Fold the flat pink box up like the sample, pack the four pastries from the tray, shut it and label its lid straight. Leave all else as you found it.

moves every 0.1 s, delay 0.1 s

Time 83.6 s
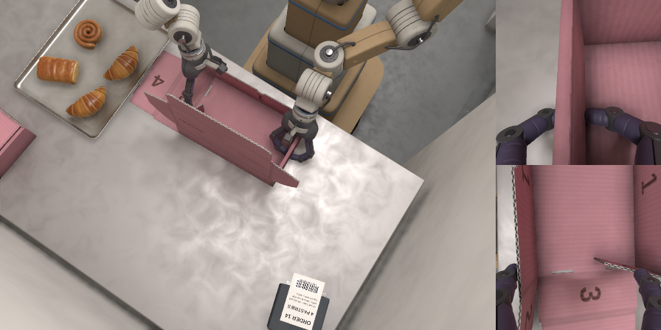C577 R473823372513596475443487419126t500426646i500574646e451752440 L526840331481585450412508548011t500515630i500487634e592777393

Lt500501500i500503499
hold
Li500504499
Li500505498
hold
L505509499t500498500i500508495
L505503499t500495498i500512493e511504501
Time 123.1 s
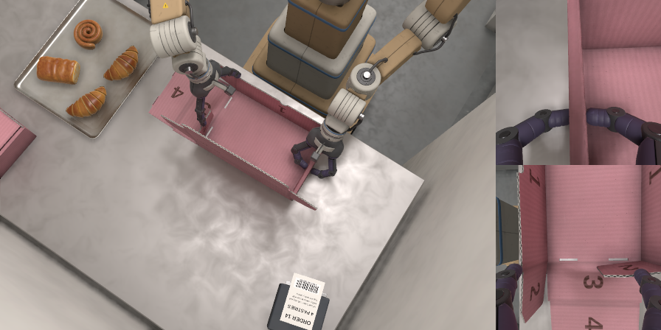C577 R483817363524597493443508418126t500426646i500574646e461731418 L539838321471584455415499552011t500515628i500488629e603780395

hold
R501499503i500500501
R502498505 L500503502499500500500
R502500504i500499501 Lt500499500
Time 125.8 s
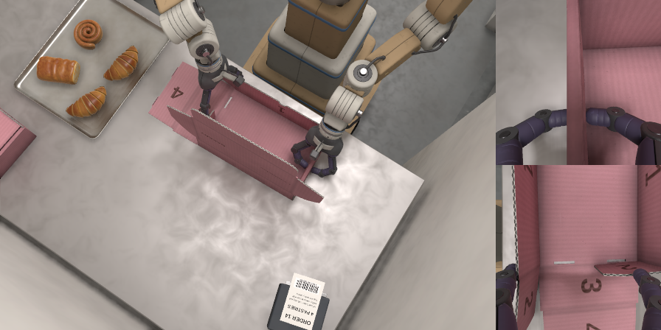C577 R484822365515596478444490418126t500425646i500573647e452738427 L539838321473584453414502551010t500515628i500488629e603780395

Rt500502501
hold
hold
R500503501i500492503
Lt500499499
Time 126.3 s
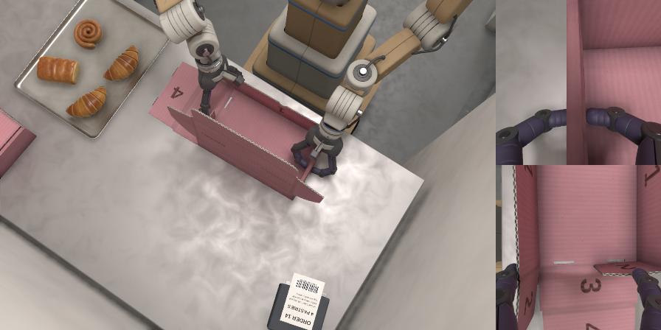C577 R484822365514596478444489418126t500425646i500573647e452738427 L539838321474584452414502551010t500515628i500488629e603780395

R499503501
hold
Ri500494502
R500504502
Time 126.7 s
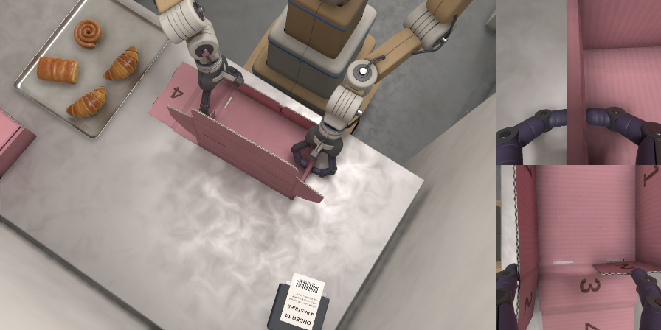C577 R484821365514596477444489418126t500425646i500571648e452738427 L539838322474584452414502551010t500515628i500488629e603780395

Ri500495502 Lt500499501i500499501
L501499501499499499500t500498501i500502500
Rt500501500i500496501 L501499502499498498500t500496499i500506498
Ri500496501 L501499501499498499500t500495498i500507497
Ri500497501 Lt500495498i500507497
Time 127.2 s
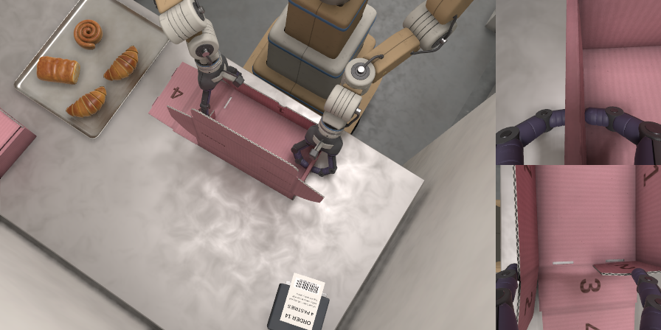C577 R484822365514596478444489418126t500426646i500573647e452738427 L539838322476584452413503549006t500513628i500490629e603780394

Lt500496499i500507497
Lt500496499
Li500507497
Rt500499500i500496502 Lt500496498
Lt500495498i500508497
Ri500496502
hold
Lt500497499i500506497
hold
hold
Ri500496501 Li500505498
Lt500498499
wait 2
L501503501i500504498
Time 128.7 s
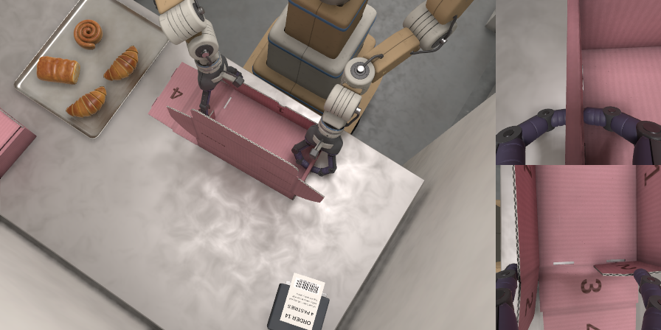C577 R484822365515596478444490418126t500425646i500574646e452738427 L539838322476584451413503549005t500512629i500490630e603780394

L501506501500499500500
Ri500496502 L501508502
L501511502
L501513501
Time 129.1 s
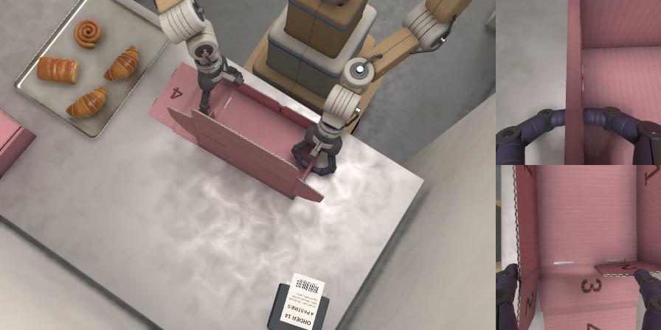C577 R484822365515596478444490418126t500425646i500575646e452738427 L539839322476584452413503548005t500511629i500490629e602780394

L501515501499500500500
L502516501
Ri500494503 L502518501
L502518501
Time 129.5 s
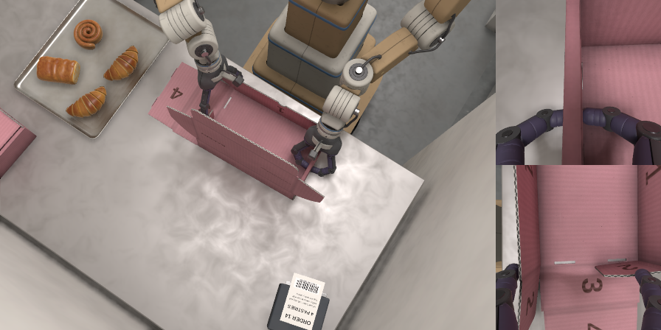C577 R484822365515596478444490418126t500425646i500576646e453738426 L539840322477585453413503548005t500511629i500489629e601780394

Ri500493503 L502518501
hold
hold
Ri500492502
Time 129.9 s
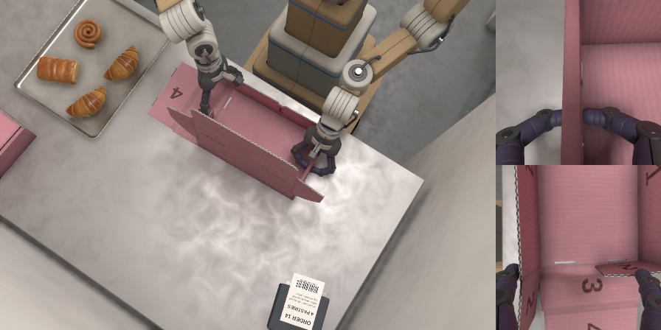C577 R484822365515596478444490418126t500425646i500575646e453738426 L539840322477585454413503549005t500511629i500489629e601780393

hold
hold
Ri500492503 L502512500t500494497i500511495
L502506500i500512494e507502502
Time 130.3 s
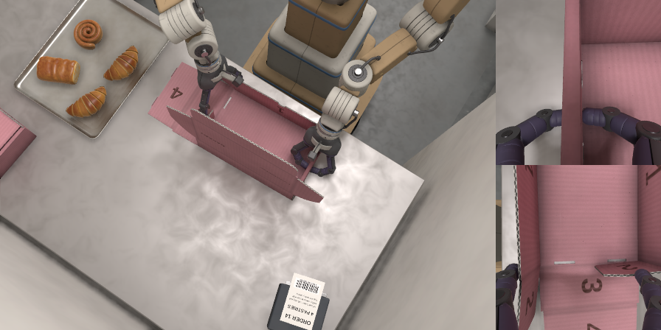C577 R483822365515596478444490418126t500425646i500575646e453738426 L539840322477586454413503549005t500510629i500489629e601780393

Ri500491503 L501501500496501502500t500498499i500504498
Ri500492503 L500497500497501503500t500502500i500499500
L499494501498502504500t500504500i500496500
Ri500493503 L499493502499502505500t500505500i500495500
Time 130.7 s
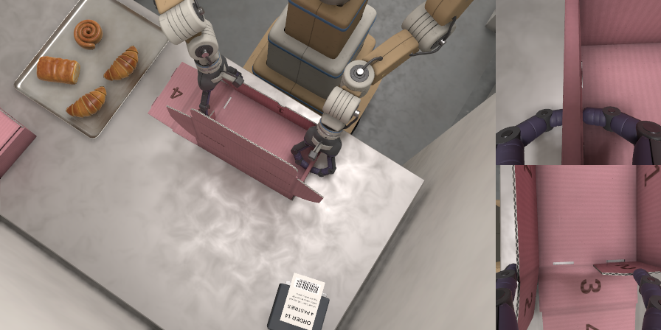C577 R483822365515596478444490418126t500425646i500573646e452738427 L539839322474585454413501550009t500513629i500487630e603780394

Lt500506500i500494499
Rt500501500 L500497501i500496500
Lt500502501
Ri500493503
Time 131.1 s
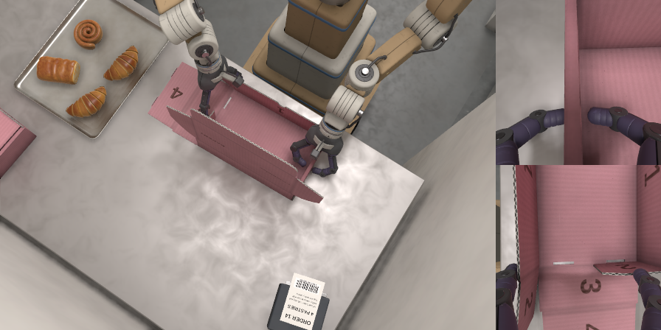C577 R484822365515596478444490418126t500426646i500574647e452738427 L538838322472584453414499551020t500518630i500482630e604780395

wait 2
L501502500499500499500t500494500i500504501
R500502502 L501504499499499498500
R501498503 L502505499499499498500i500505500
R502492505t500505500i500491501 L502506500499499498500t500497500i500505500
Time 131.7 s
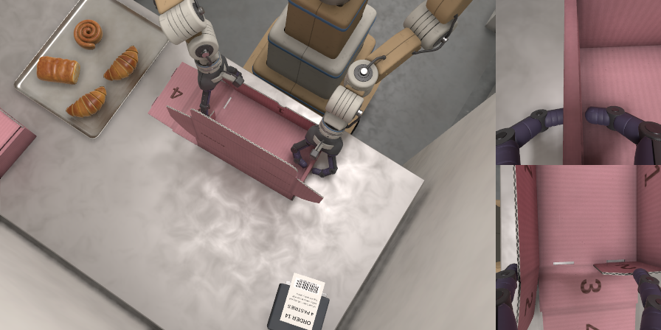C577 R484822365515596478444490418126t500426646i500573647e452738427 L539839322473584452413501550012t500513630i500485631e603780394

R503485506t500512500i500488499 Lt500500499i500505500
R503479506t500512500i500492498 L502505500t500502500i500505500
R503479504t500510499i500493498e495487498 Lt500498498i500505497
R503481503t500507500i500490499 Lt500491494i500514490
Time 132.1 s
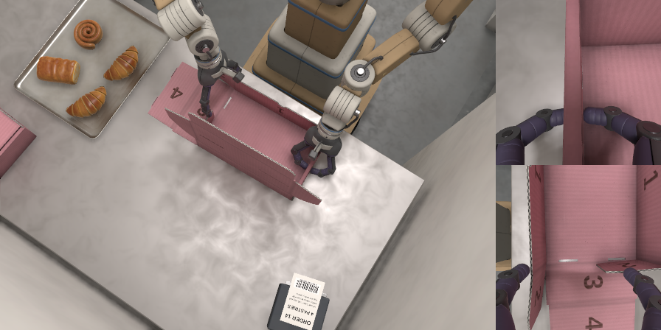C577 R484815367516597480444492418106t500438646i500561647e450735427 L539839322475584453413502550008t500514630i500489631e603780394

R502485504499501499500t500506500i500488500 Lt500484489i500522482
R501489505496503498500t500506500i500488500 Lt500485489i500524481
R500493505494505498500t500507500i500488495 L502504500t500484489i500525481
R500495505492506497500t500507500i500488491 L503504499
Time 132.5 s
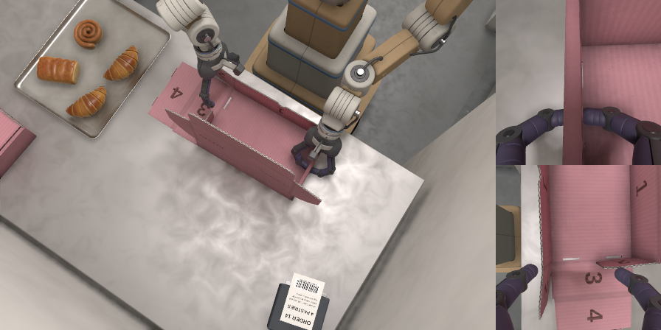C577 R485810368516596475441490420085t500446646i500548646e446734431 L539839322475585453413502550004t500511629i500490630e603780394

R501496504491506496500t500508500i500486485 L504504499
R501496504491507496500t500508497i500490488 L506504498
R501497504491507497500t500508494i500496493 L507504497
R502498505491506498500t500508491i500498498 L507504497
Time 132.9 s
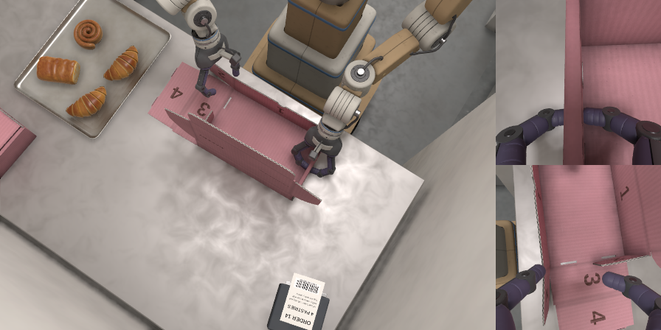C577 R484809370518591462433483428058t500456644i500531632e440738440 L539839321475585453413503550004t500511629i500490630e603780394

R506500511491507500500t500510488 L507504497
R510503517491509502500t500512493i500493498 L507504497
R511504520491509503500t500514499i500482493
R510504521491509504500t500497503i500501500
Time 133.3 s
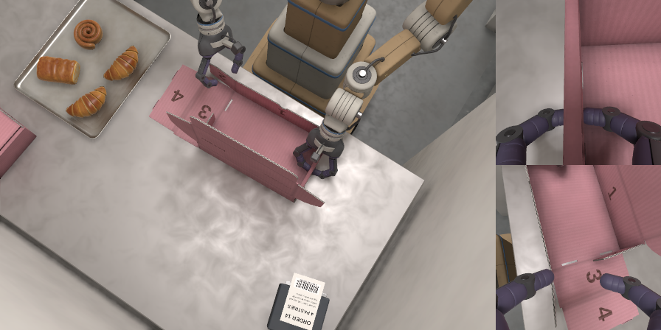C577 R487809376511584447425473440036t500472634i500524629e438745449 L541839320476585452413503549004t500511629i500490630e604780394

R510504522490509504500t500497496
R510504520491509504500e501516525
R509503517492508503500e500510519
R508501513494506502500e499504511
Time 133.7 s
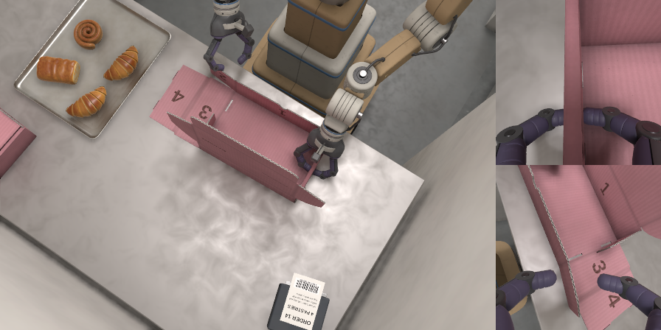C577 R490811383501578437420463453044t500469631i500529630e439751459 L541839320476585452413503549004t500511629i500490630e604780394

R508500510495505502500e499498498
R503501509496508501500e501496489
R499503507500515495500
R500504503503521490500
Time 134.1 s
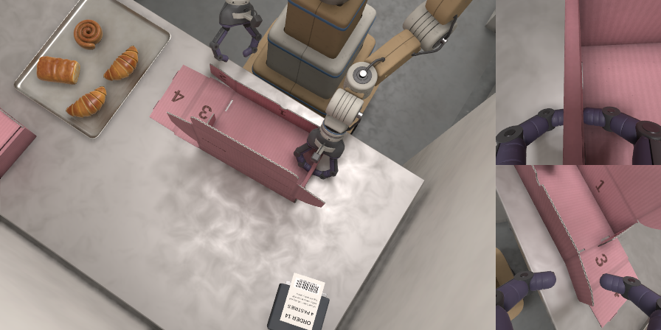C577 R492813388493575434416460463045t500469630i500530630e440753459 L541839320476585452413503549004t500511629i500490630e604780394

R501505501504524488500
R501504500504524488500
R501504501504525487500
R500505501504525487500
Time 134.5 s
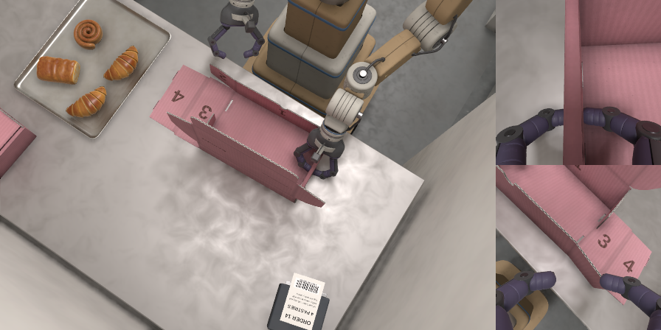C577 R491815389485581443403478494045t500469630i500530630e452767469 L541839320476585452413503549004t500511629i500490630e604780394

R500505501504524488500
R500505501505523488500
R501506502505523488500
R502511503504519490500
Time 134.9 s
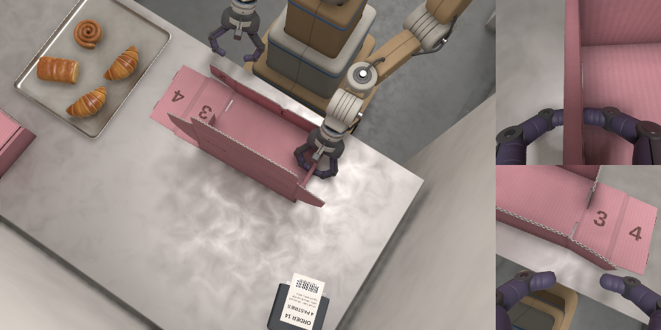C577 R491818390484588455404497528045t500469630i500530630e467776473 L541839320476585452413503549004t500511629i500490630e603780393

R502522503504511494500 L504505500
R502528504
R502518503502500500500
R501505502
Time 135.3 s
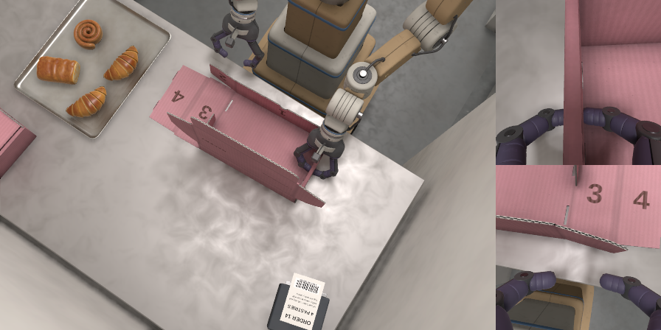C577 R491828392485591462409502541045t500469630i500530630e473778475 L541839320476585452413503549004t500511629i500490630e603780393

hold
hold
hold
hold
R501498498
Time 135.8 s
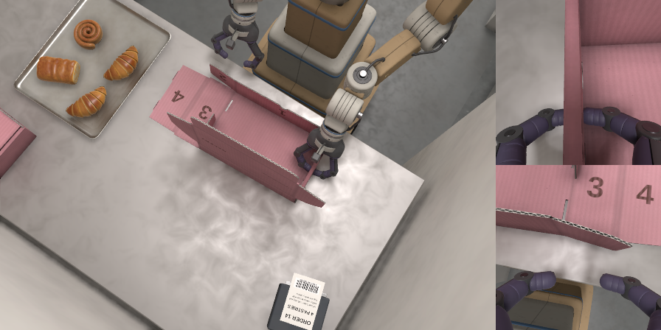C577 R491829392485591462408502540045t500469630i500530630e473778475 L541839320476585452413503549004t500511629i500490630e603780393

hold
hold
hold
R494510495499501499500 L502505500499500501500
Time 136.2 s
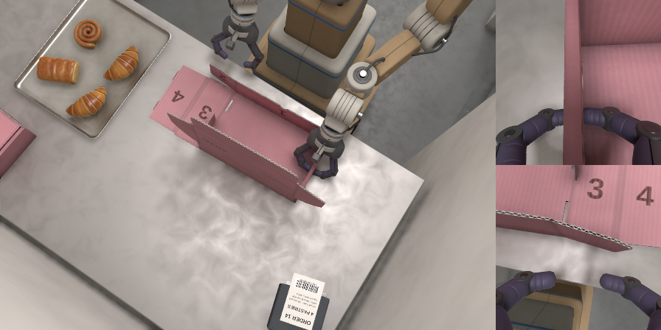C577 R491828392485591462408502540045t500469630i500530630e473778475 L541839320476585452413503549004t500511629i500490630e603780393

R487520489498501499500 L501505500499499501500
R486516484501493502500 L500505500
R487506480504482507500
R491499479505469512500
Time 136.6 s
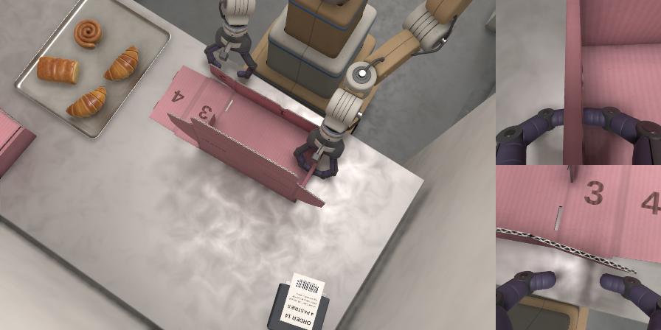C577 R486835385486592463405498530045t500469630i500530630e481780473 L541839320476585452413502548004t500511629i500490630e603780393

R496496481506458517500e489496479
R502494483507453519500e486494478
R506494484507452519500e489493476
R511495484507452519500
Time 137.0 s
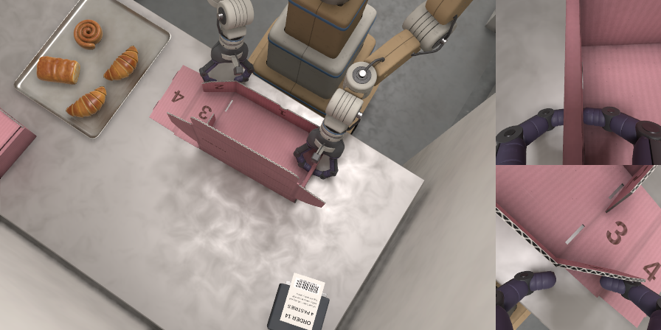C577 R485833377486592462410472465045t500469630i500530630e476778464 L541839320476585452413502549004t500511629i500490630e603780393

R513496485507452519500
R516497487507453518500
R518498489508453518500
R519499491508452519500
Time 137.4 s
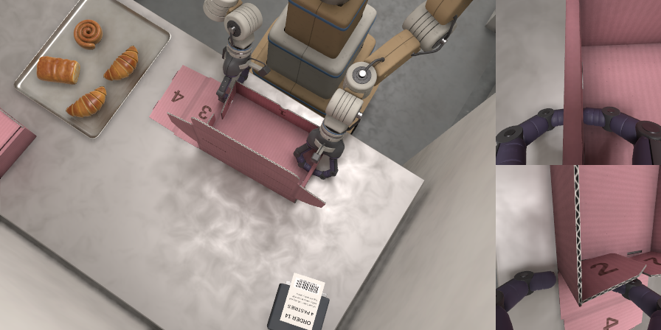C577 R492832372487592463465461415046t500469630i500531631e473774453 L540839320476585452413502549004t500511629i500490630e603780393

R519499493507452519500
R517501497507455518500e495485475
R514501499506461516500t500497503i500504503
R506500500503481507500
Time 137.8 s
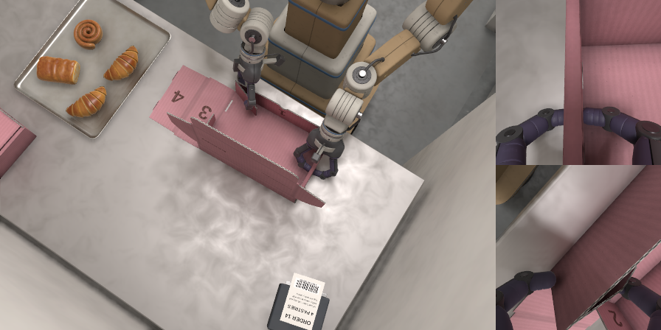C577 R498833370486592463535469411047t500468630i500531631e471768443 L540839320476585452413502549004t500511629i500490630e603780393

R498498502500503498500i500505503
R487495506497525490500i500503502
R479492510494540484500
R474490516493547481500
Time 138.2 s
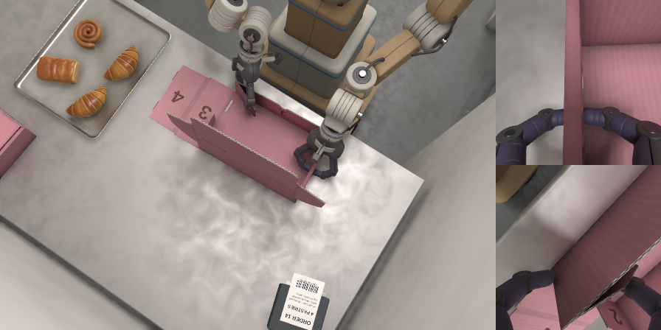C577 R494831372487592463504463407054t500466633i500536635e471771449 L541839320476585452413502549004t500511629i500490630e603780393

R470491520493543483500t500503497i500495496
R463492516497514494500t500506498i500490498
R457494509501482507500t500512495i500480494e480496510
R452499503504467513500t500500499i500499498e465485499
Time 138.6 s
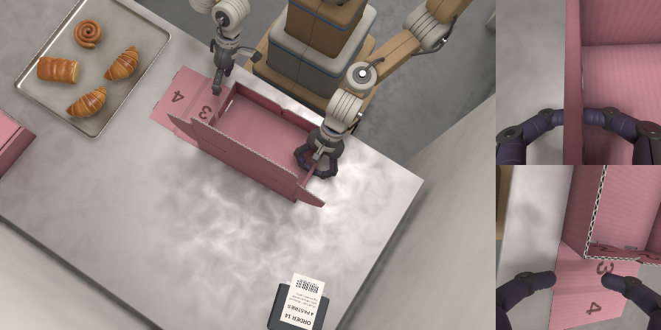C577 R479828378488592462480460410038t500472630i500527632e469775460 L541839320476585452413502549004t500511629i500490630e603780393

R448503499505464514500i500504499
R447506496505464513500
R448510493505465512500
R452518489504467512500
